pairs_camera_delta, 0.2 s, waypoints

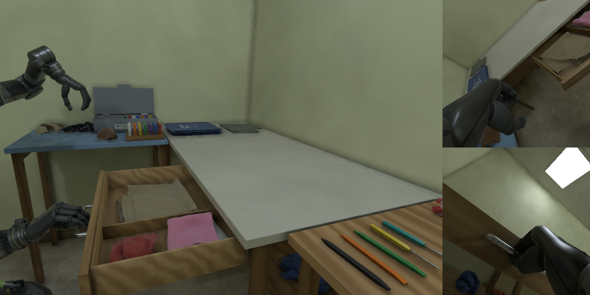R -402 215 747, 86 27 43, 35 -93 -12, 0, tips 15 41 124, 21 51 126, 4 49 125, -13 49 122, -28 55 109. L -608 -169 1051, -3 96 26, -96 4 -28, 31, tips 15 -24 124, 21 -70 125, 4 -70 126, -12 -70 122, -28 -72 109. Base. Camera 1139, 4 -96 -26

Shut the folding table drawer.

R: position x=+0 y=+0 z=+0 rotation rx=+0.1 ry=+0.1 rz=+0.1 thumb thumb_x=+2 thumb_y=+18 thumb_z=-8 index index_x=-1 index_y=-12 index_z=-5 middle middle_x=+0 middle_y=-4 middle_z=-3 ring ring_x=+0 ring_y=-2 ring_z=+0 little little_x=+1 little_y=-1 little_z=+0 | L: position x=+0 y=+0 z=+0 rotation rx=+0.1 ry=+0.0 rz=+0.0 grip=+1 thumb thumb_x=+0 thumb_y=+0 thumb_z=+0 index index_x=+0 index_y=-1 index_z=+0 ring ring_x=+0 ring_y=+0 ring_z=+0 little little_x=+0 little_y=+0 little_z=+0 | base forward=+0 left=+0 turn_left=+0.0
